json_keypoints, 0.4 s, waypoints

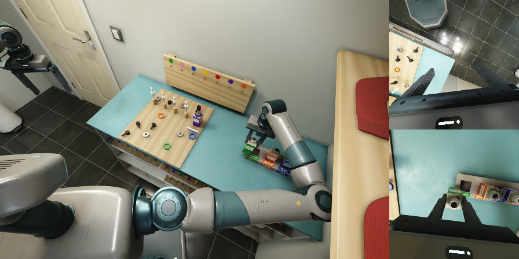R 381 -647 138, 0 1 -100, -53 -85 -1, 45. L 640 288 307, 0 0 -100, 0 100 0, 128. Base. Camera -26 -279 894, 56 -9 -82, -11 -99 4
{"right": {"points": [380.5, -648.5, 258.4, 397.8, -619.1, 138.8, 363.5, -674.5, 138.0]}, "left": {"points": [640.3, 288.1, 427.1, 639.9, 362.2, 307.1, 640.1, 214.2, 307.0]}, "base": [0.0, 0.0, 0.000]}

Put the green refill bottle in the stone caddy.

{"right": {"points": [379.6, -699.0, 243.6, 395.5, -674.2, 123.6, 363.7, -724.3, 123.7]}, "left": {"points": [640.2, 288.3, 427.0, 640.0, 362.2, 307.0, 640.1, 214.2, 307.1]}, "base": [0.0, -0.1, 0.000]}
